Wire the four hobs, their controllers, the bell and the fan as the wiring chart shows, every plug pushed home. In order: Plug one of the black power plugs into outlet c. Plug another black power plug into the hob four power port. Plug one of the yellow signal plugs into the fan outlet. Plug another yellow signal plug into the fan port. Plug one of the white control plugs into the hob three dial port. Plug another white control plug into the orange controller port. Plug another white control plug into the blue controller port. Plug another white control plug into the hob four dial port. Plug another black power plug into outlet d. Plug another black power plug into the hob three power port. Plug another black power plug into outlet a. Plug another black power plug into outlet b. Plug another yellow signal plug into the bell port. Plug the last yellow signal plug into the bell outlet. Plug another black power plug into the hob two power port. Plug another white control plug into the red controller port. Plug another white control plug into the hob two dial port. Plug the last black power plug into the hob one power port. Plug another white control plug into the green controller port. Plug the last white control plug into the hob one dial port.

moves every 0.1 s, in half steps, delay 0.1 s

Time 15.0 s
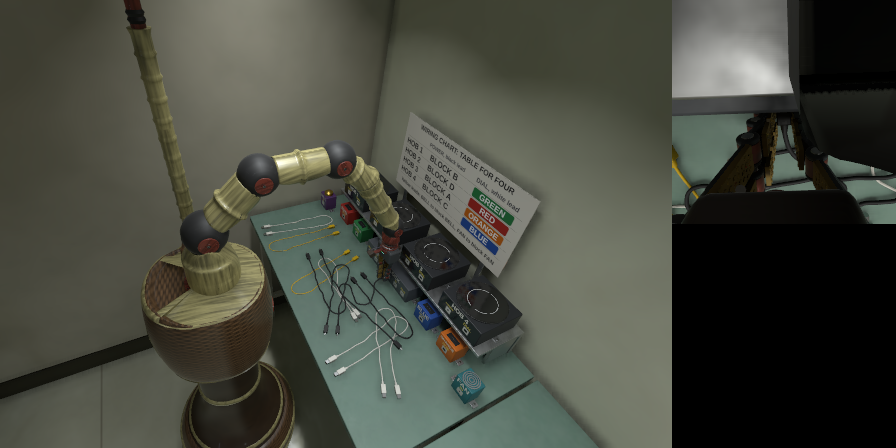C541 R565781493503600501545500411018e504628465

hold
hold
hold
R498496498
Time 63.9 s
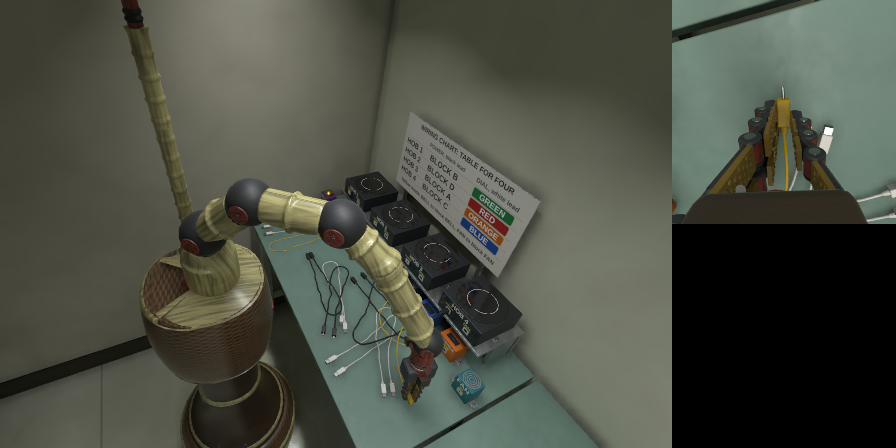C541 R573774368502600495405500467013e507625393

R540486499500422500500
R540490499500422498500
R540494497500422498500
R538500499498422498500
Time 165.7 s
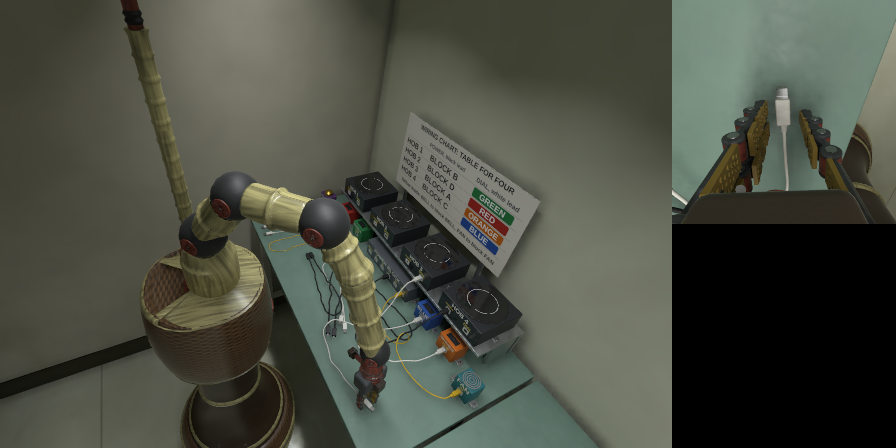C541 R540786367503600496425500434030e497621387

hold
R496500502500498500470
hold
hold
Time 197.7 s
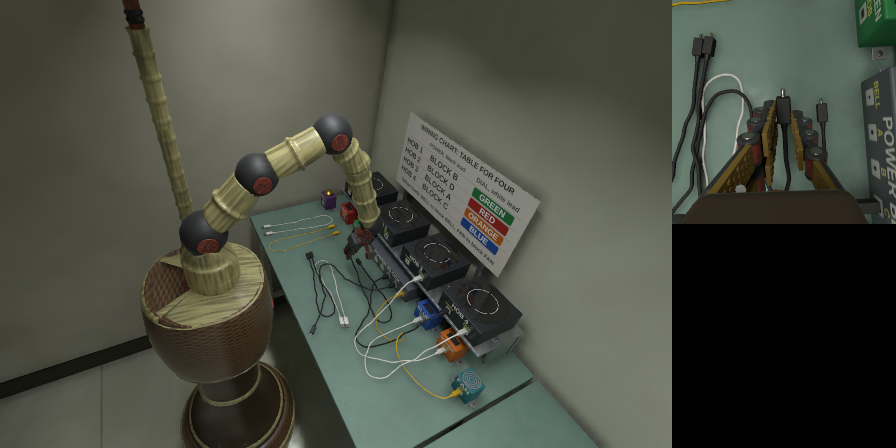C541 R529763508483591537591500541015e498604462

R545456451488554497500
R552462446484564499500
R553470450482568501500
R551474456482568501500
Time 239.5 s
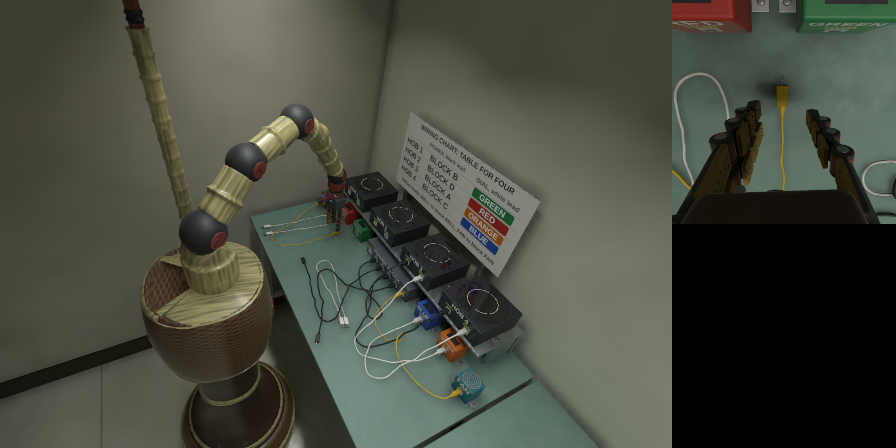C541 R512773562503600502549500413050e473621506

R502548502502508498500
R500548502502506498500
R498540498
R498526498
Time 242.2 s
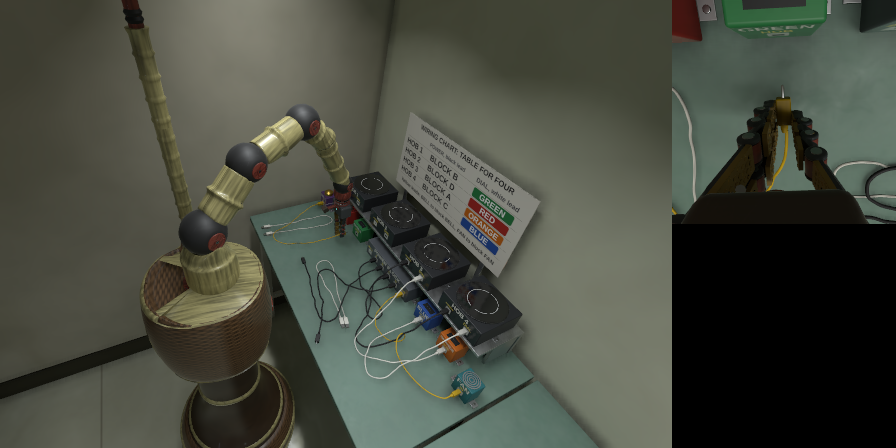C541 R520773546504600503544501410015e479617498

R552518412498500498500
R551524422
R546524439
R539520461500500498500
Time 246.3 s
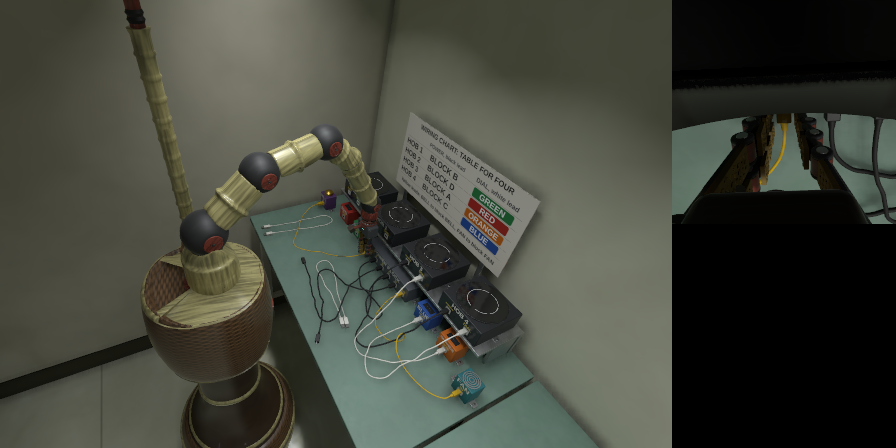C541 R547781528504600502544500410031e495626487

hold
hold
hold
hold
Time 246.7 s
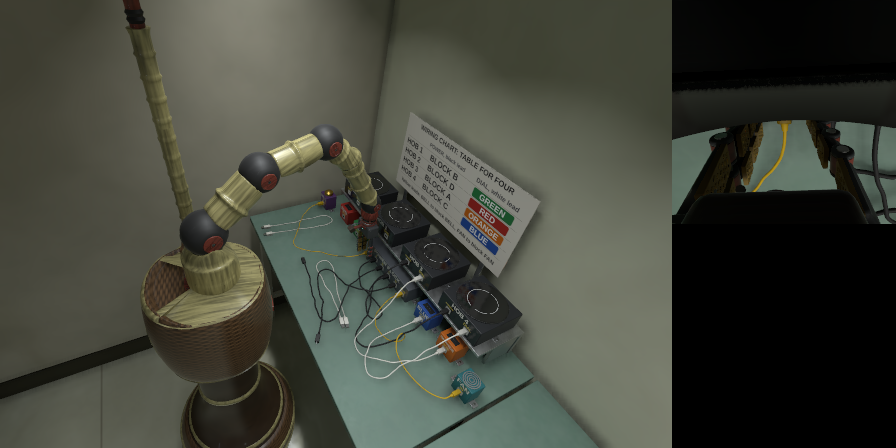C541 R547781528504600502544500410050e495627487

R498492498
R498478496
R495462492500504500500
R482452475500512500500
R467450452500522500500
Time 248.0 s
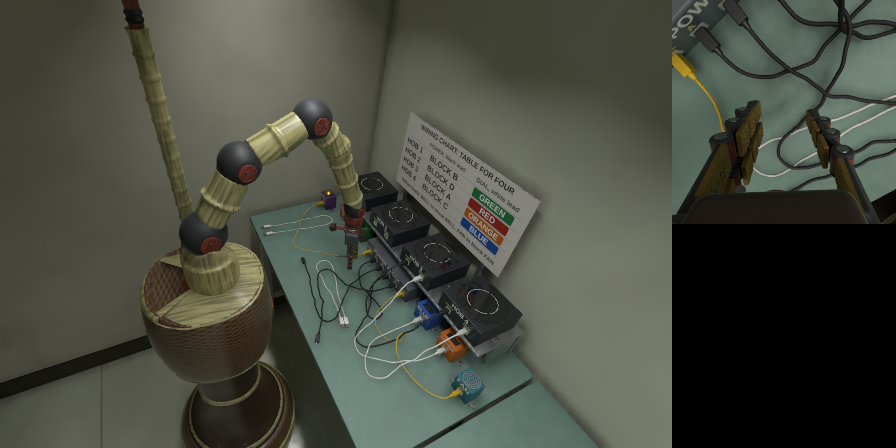C541 R528764495504600500477501403050e485600469

R456490409498564502500
R458492411498564502500
R458494409500564502500
R460496409500564502500
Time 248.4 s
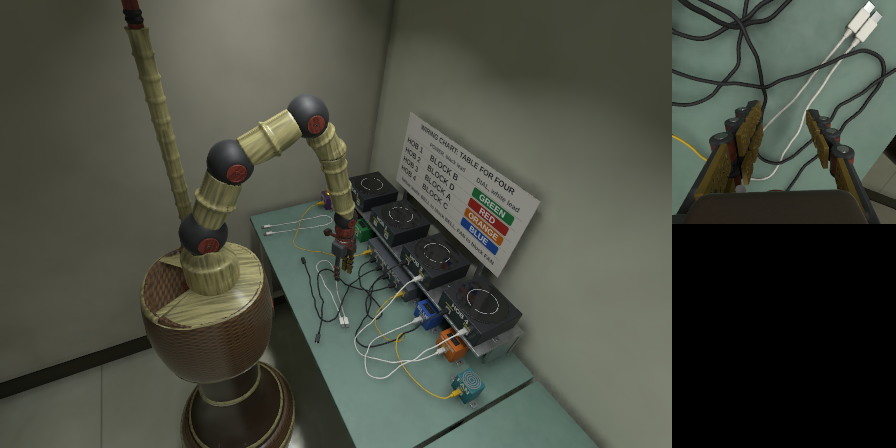C541 R517762474503600499431501428050e483594456

R459498407500562502500
R459502405500562500500
R459504401498560500500
R461508398498558502500
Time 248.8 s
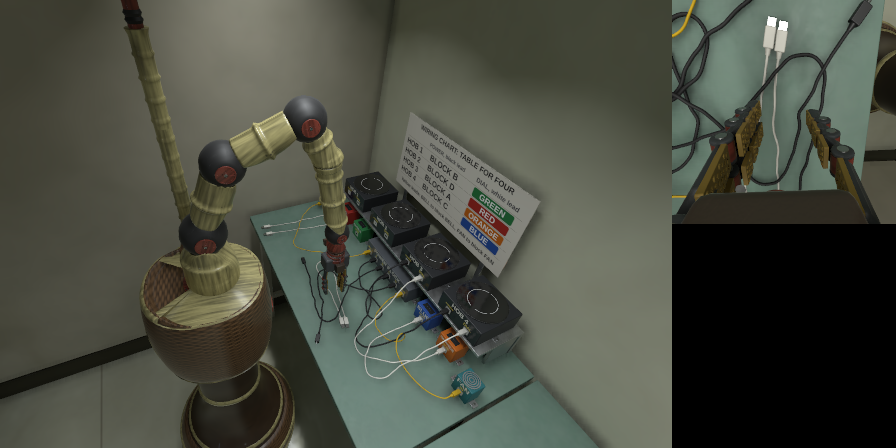C541 R509762454501600499406501467050e482592444

R465514398500554500500e514512437
R467520400500548500500
R474524412498538500500
R483526427498528500500
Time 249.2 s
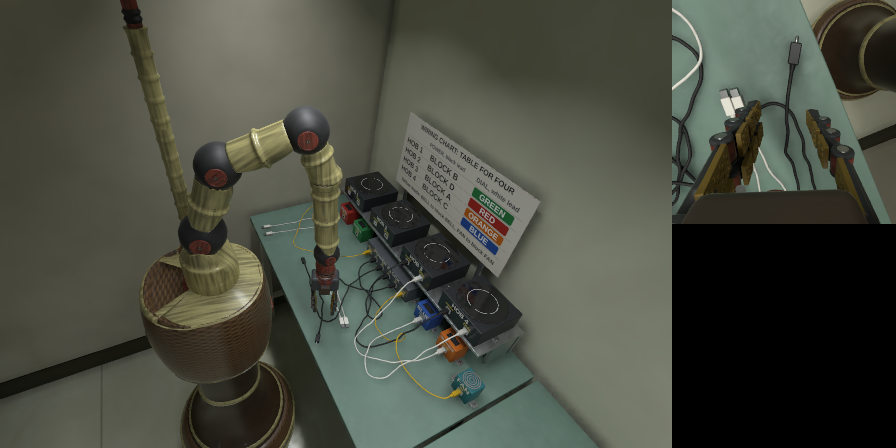C541 R501766433500600499400500505050e484595430

R491524451498518500500
R496522474498510500500
R503512492498504500500
R502502498
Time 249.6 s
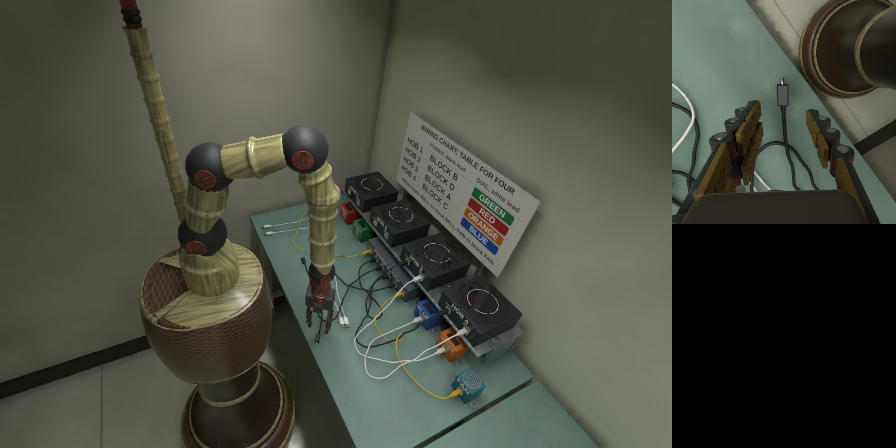C541 R499772424500600499401500517050e484599425

hold
hold
hold
hold
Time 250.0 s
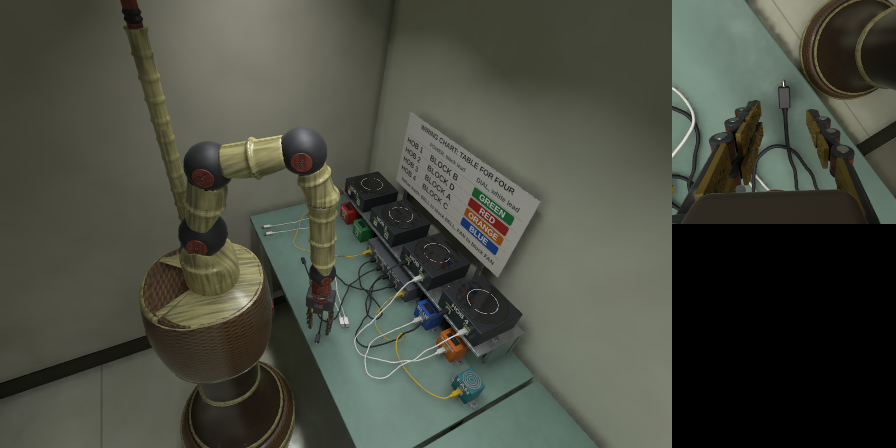C541 R499772424500600498402500517050e483600425

R498498502
hold
hold
hold
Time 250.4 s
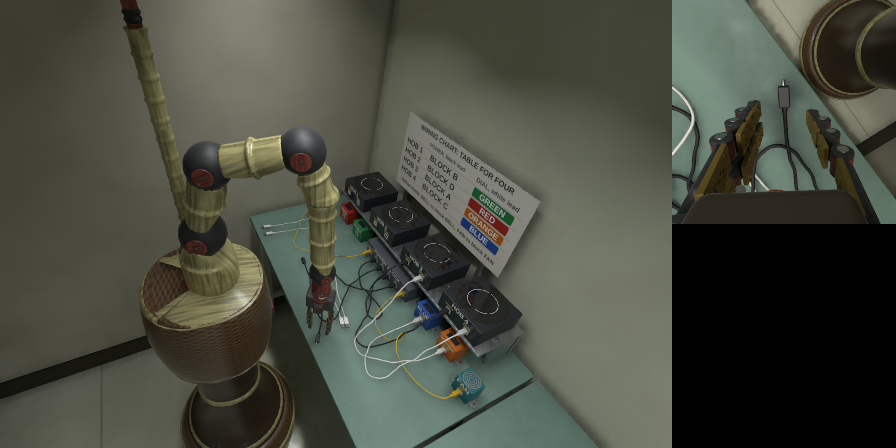C541 R499772424500600498402500517050e483600425

R496516496502500500480
R496534494
R496546494502500500500
R498546496502500498500
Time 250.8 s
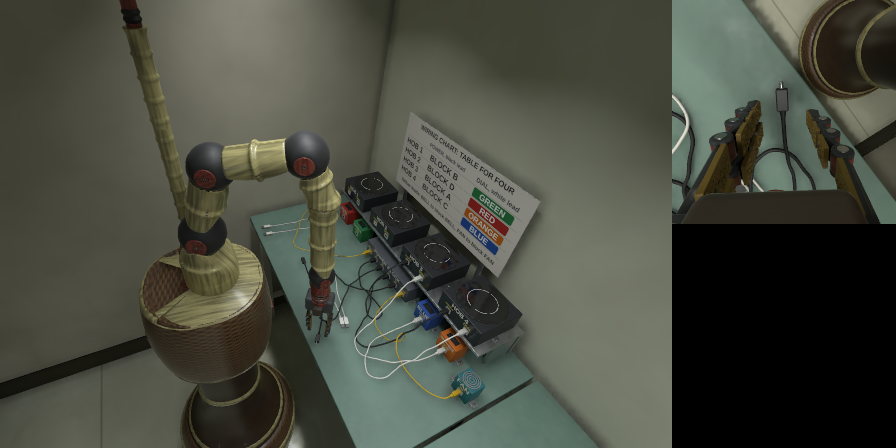C541 R499776424499600499402499517050e486603424

R496540498
R498526498
R498510500
hold
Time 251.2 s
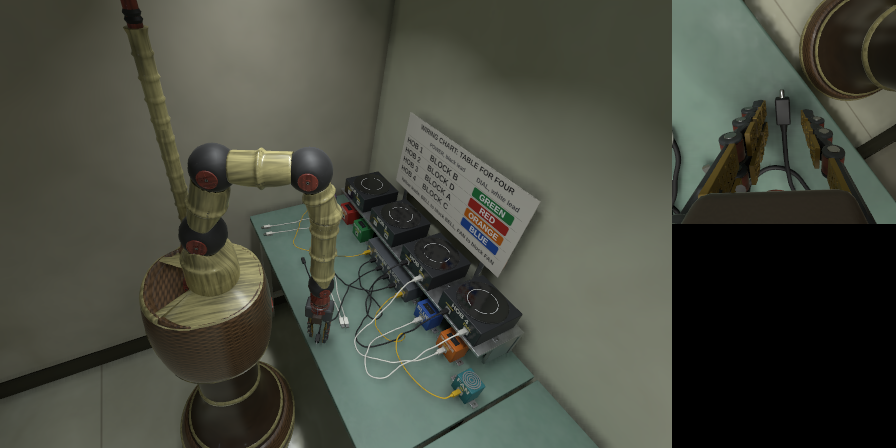C541 R499786423500600500402500517030e487613423

R500498500
hold
R498498500500500500470
R498496500
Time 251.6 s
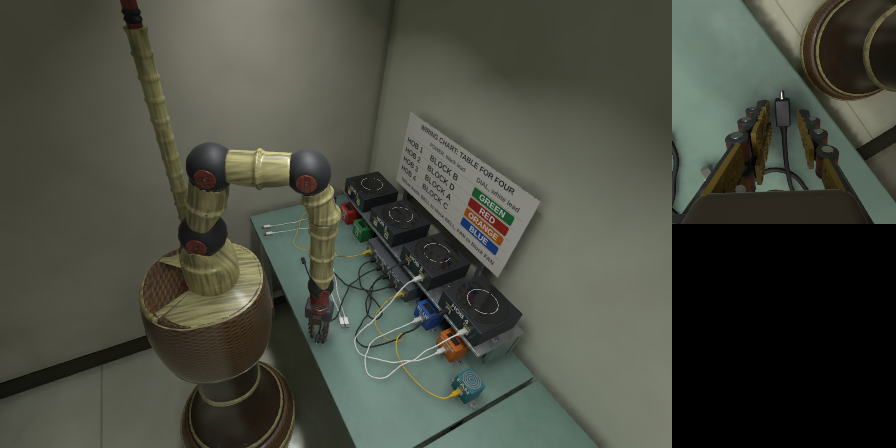C541 R499786423500600500402500517030e487613423

hold
hold
hold
hold
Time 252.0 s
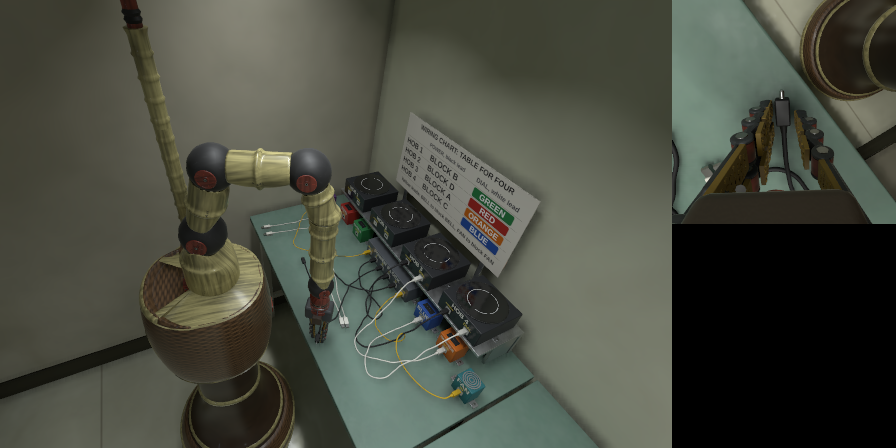C541 R499786423500600500402500517016e487613423

hold
hold
hold
hold
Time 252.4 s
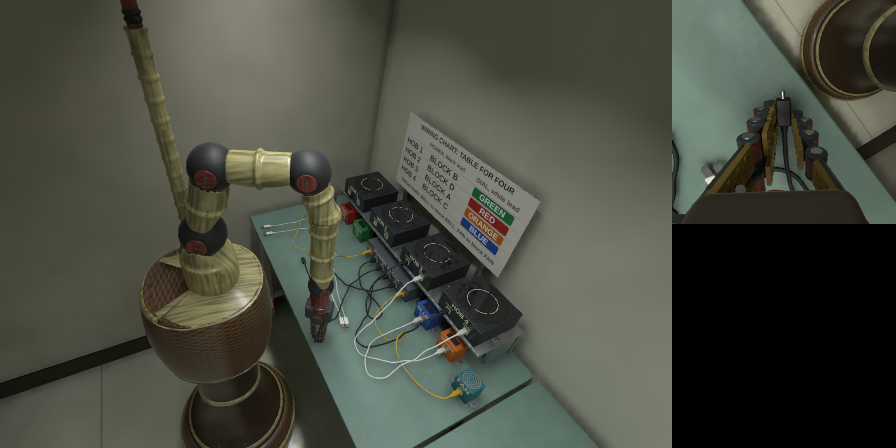C541 R499786423500600500402500517015e487613423

R498494498
R498478500500498500500
R498458502500494500500
R501430512500484500500
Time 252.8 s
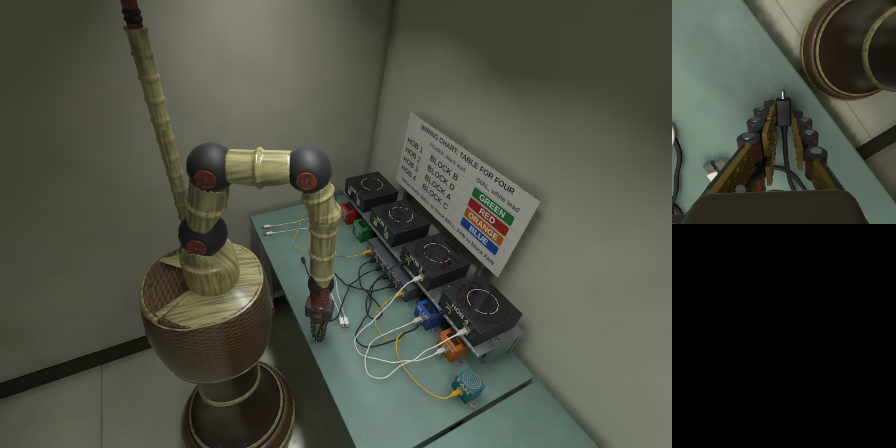C541 R499781423500600500401500515015e486608423

R506408526500474500500
R513402547498464500500
R519410565498456502500
R522422581498452502500e488432561
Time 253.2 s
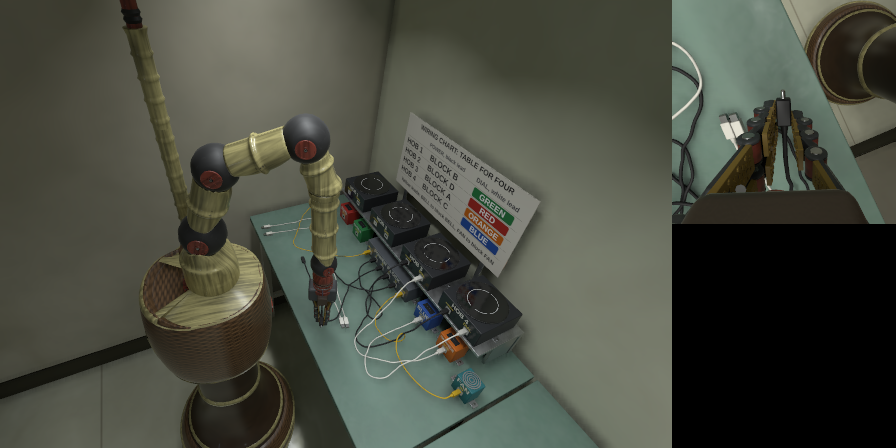C541 R502764430501600499400501495015e485594428

R522434591500448502500e470450560
R523444597500444502500e464468559
R527452598500442500500
R529460598500440500500
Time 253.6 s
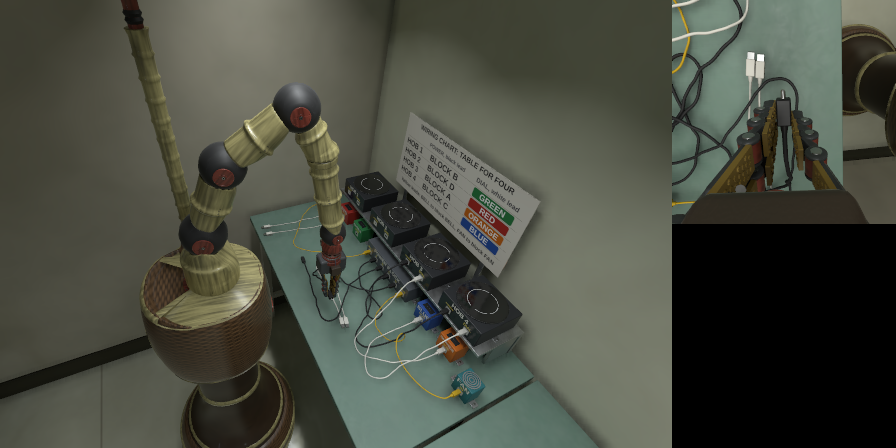C541 R508750452501600497412500453015e477581444

R531466600502440500500
R531472600502440500500
R531478600502438500500
R531480600502438500500
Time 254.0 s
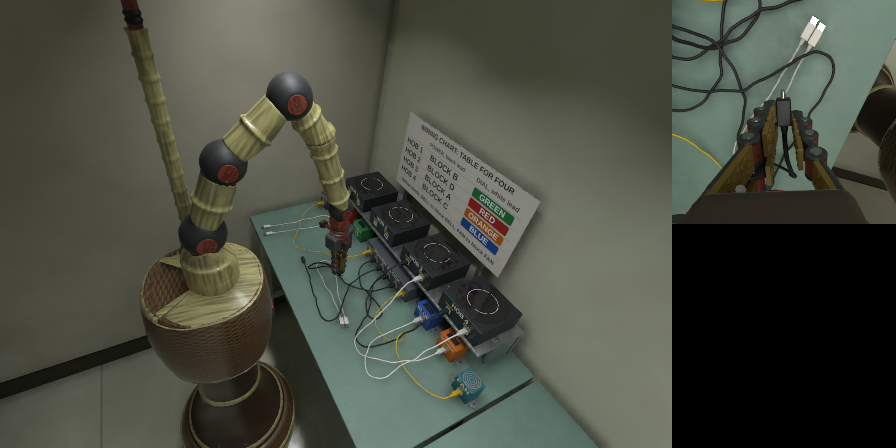C541 R514744470503600497436500424015e473580451

R531484600500440500500
R533488602500440500500
R533494602502440500500
R535498602502442498500
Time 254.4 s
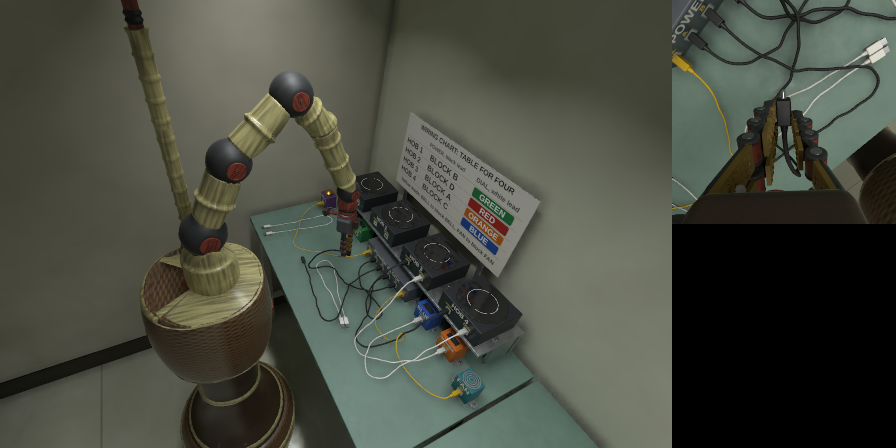C541 R521742492503600498475499403015e473582461

R535502602502444498500
R537506604502446498500
R539510606504450498500
R541516603504456498500
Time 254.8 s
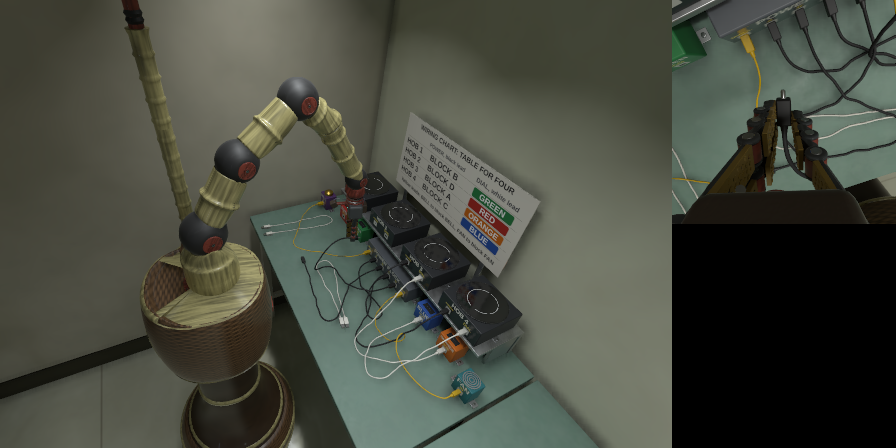C541 R530743515504600500516499401015e476589472

R545518599502460498500
R550516581502468498500
R550514559502478500500
R543506535504490500500
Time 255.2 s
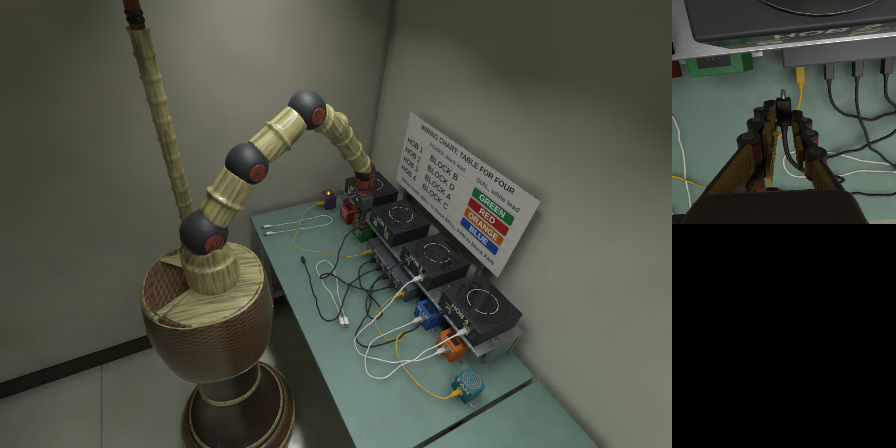C541 R541748536504600501543499410015e483604485

R533498518
R516494505502500498500
hold
hold
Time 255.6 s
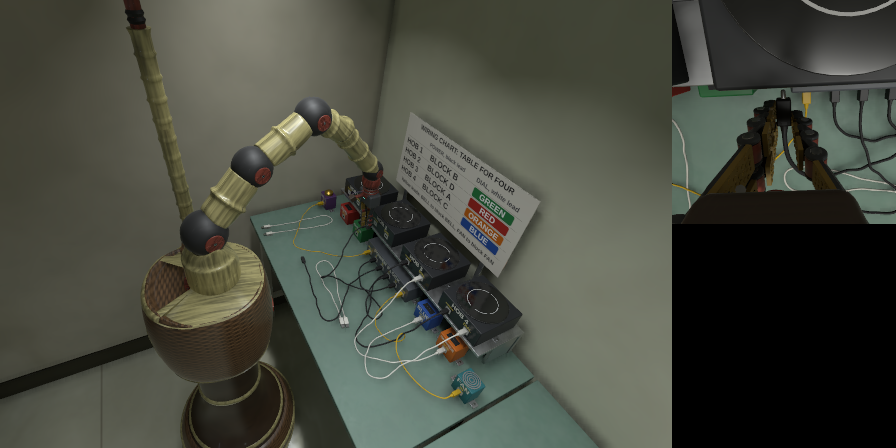C541 R546749538505600502544500410015e485606485

hold
hold
hold
R500496496
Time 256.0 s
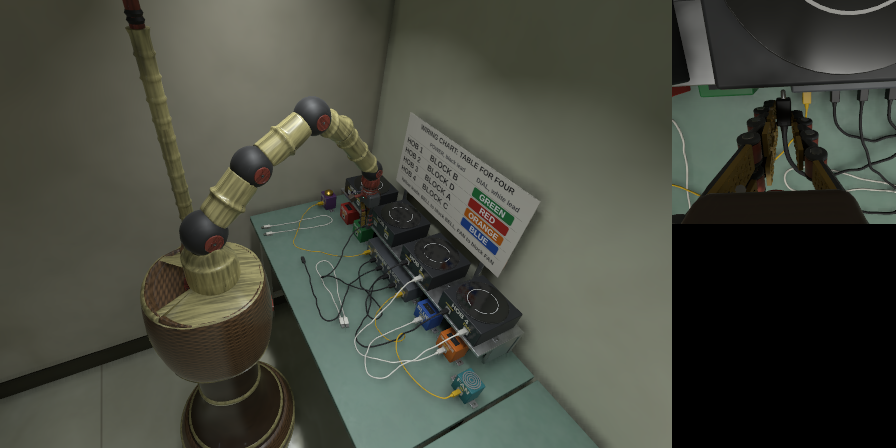C541 R546749538505600502544500410015e485606486

R500496494
hold
hold
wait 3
R504494500500498500500
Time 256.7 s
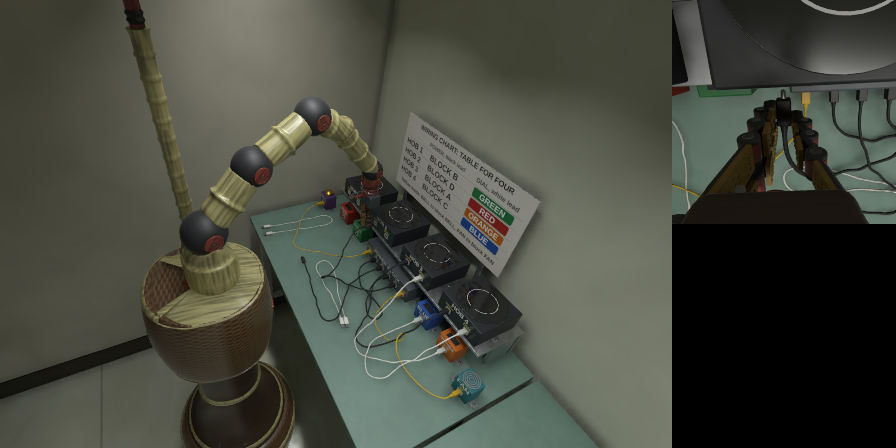C541 R546749538505600502544500410015e485606485

R510492503500496500500
R517494507502496500500
R521496509
R514496505
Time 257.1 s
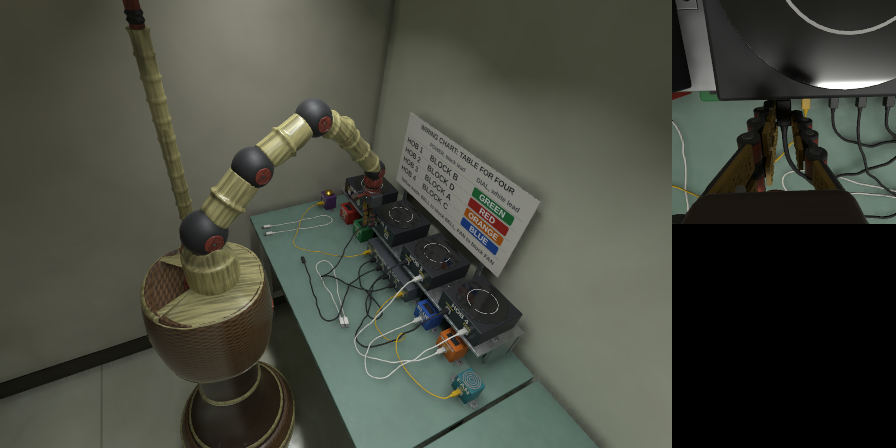C541 R548749539504600503546500411015e486607486

hold
hold
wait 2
R514494505
R521494509
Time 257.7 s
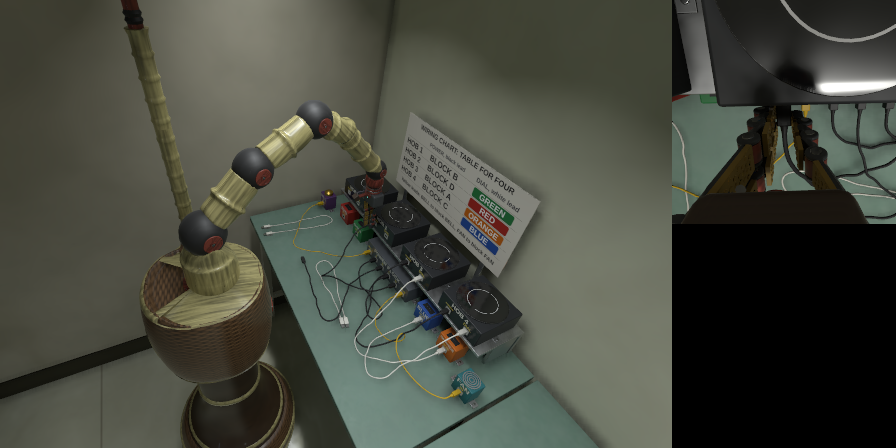C541 R549748540504600502546500411015e487609486

hold
hold
hold
R504494500
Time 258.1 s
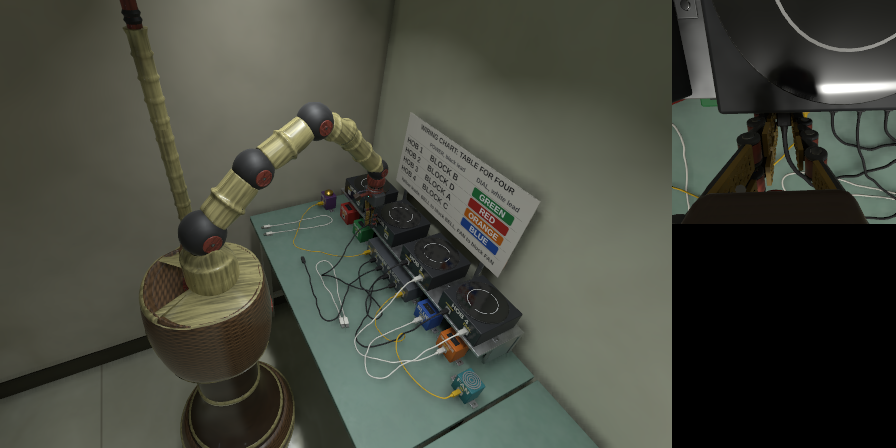C541 R550748540503600502546500411015e488610486

R496494496
hold
R496494496
hold
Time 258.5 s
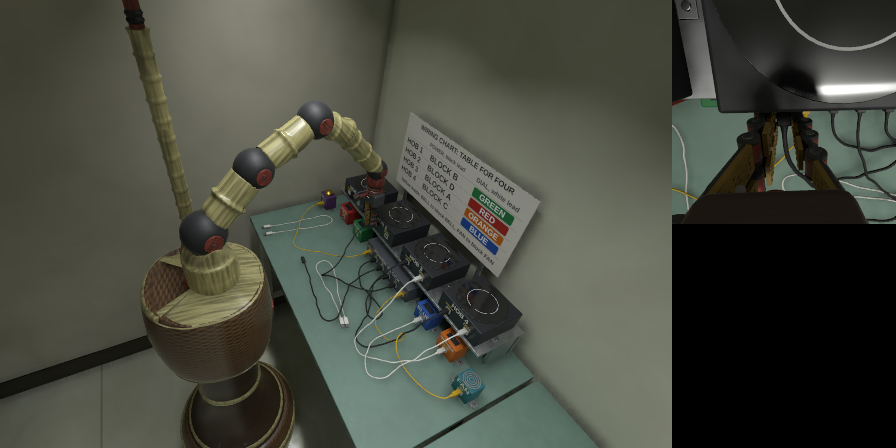C541 R550749540504600503546501411015e487609486

hold
hold
R496494496500500500535
hold
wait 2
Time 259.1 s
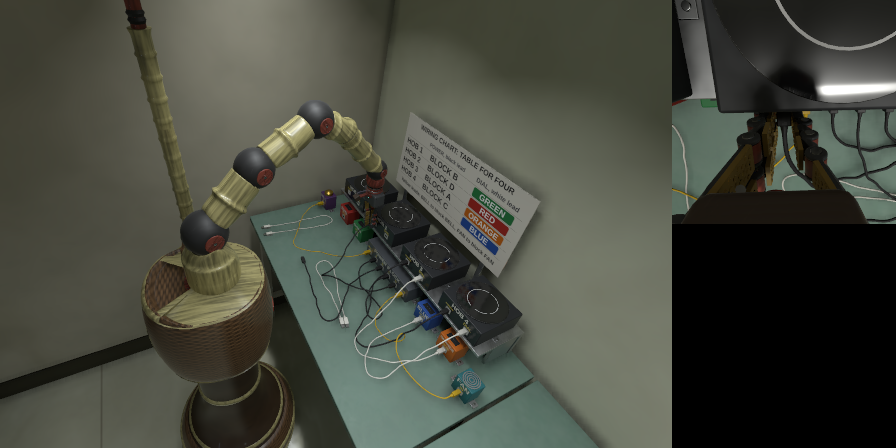C541 R550749540505600503546500411015e487609486

hold
hold
hold
hold
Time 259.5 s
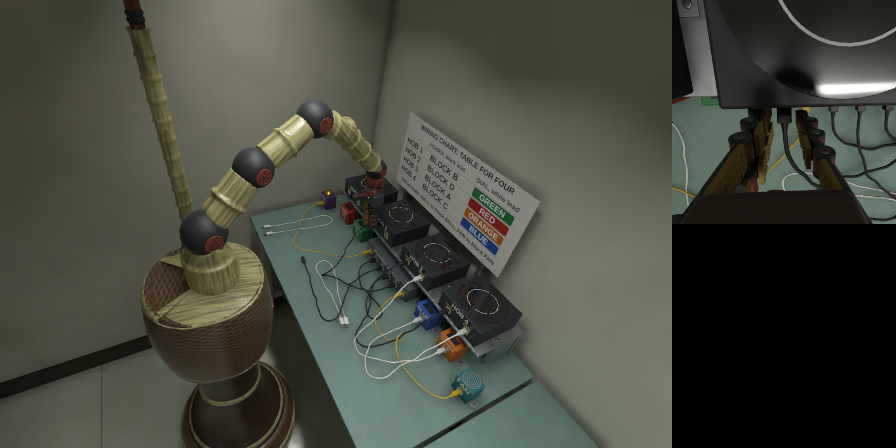C541 R550748540505600503546500411034e487608486

hold
hold
R498492496
R496478496500498500500
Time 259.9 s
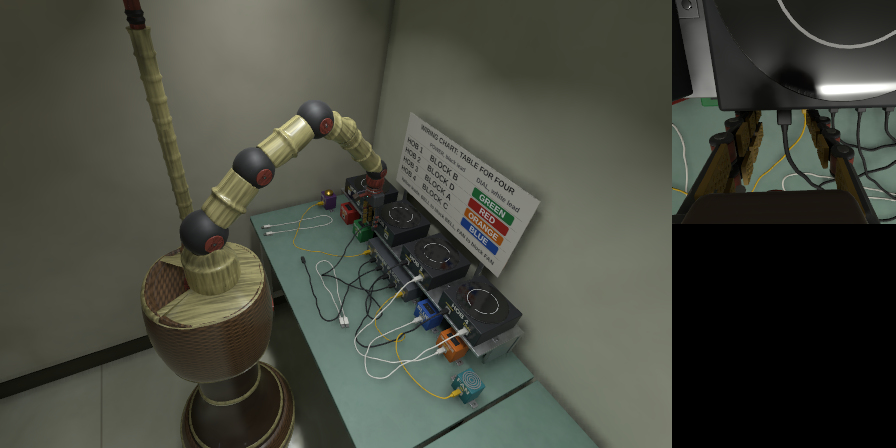C541 R550748540505600503546500411050e487608486

R492464497500496500500
R476458504500488500500
R453464509500476500500
R427474519500462500500
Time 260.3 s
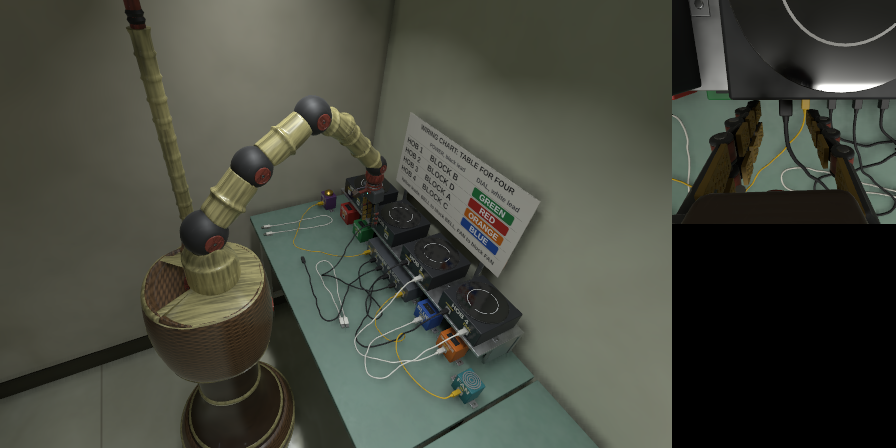C541 R547742541504600503552500414050e482603485

R411484524500450500500
R406492527500442500500
R407496525500440500500
R411502522500436500500
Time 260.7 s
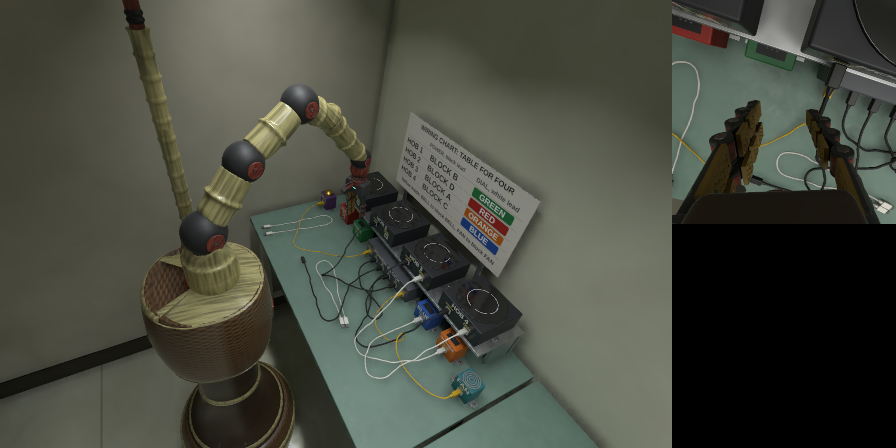C541 R531739546504600505576500435050e475598486

R415504520500434502500
R415508518500432502500
R419508520500432502500
R421508520500432500500
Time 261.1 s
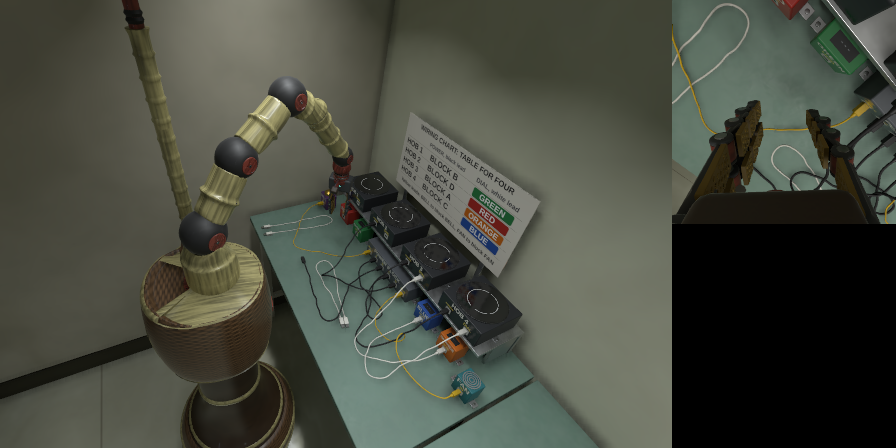C541 R512741551501600505598500478050e467595489

R423510517500430500500
R423512515500430502500
R423512517500430502500
R425514517500430500500
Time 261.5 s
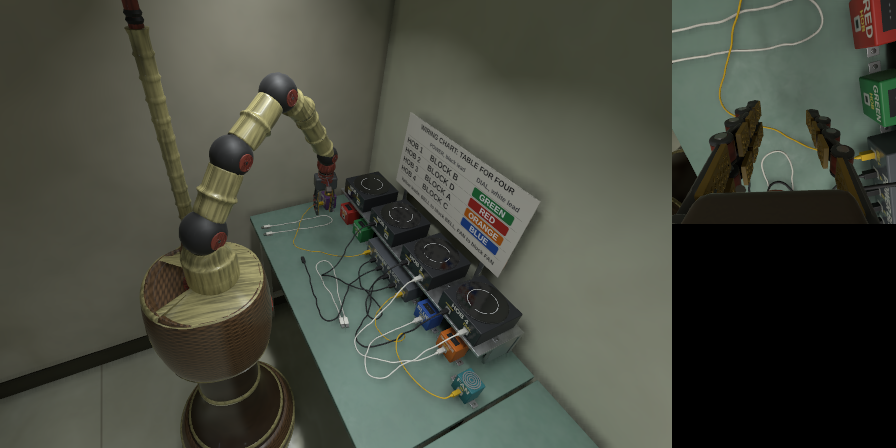C541 R496744555498600505596500529050e460594493

R425516515500430500500
R425516515500430502500
R425518517500430502500
R425520517502430500500
